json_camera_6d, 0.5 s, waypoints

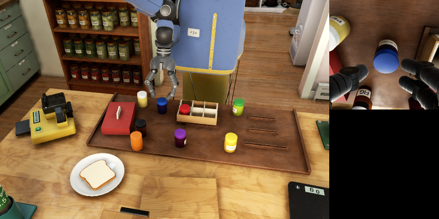R -15 -70 1280, -5 93 36, 98 11 -14, 48, tips 0 -36 177, 15 35 178, -15 35 178. Base. Camera 1714, -3 -78 -62
{"arm": {"position": [-0.015, -0.070, 1.280], "rotation": [0.169, -0.350, 0.921, 0.984, 0.111, -0.139], "gripper": 0.048, "thumb": [0.000, -0.036, 0.177], "index": [0.015, 0.035, 0.178], "middle": [-0.015, 0.035, 0.178]}, "base": [0.000, 0.000, 0.000]}

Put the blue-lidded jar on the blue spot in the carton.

{"arm": {"position": [-0.013, -0.049, 1.296], "rotation": [0.176, -0.347, 0.921, 0.982, 0.121, -0.142], "gripper": 0.049, "thumb": [0.000, -0.036, 0.177], "index": [0.015, 0.035, 0.178], "middle": [-0.015, 0.035, 0.178]}, "base": [0.000, 0.000, 0.001]}
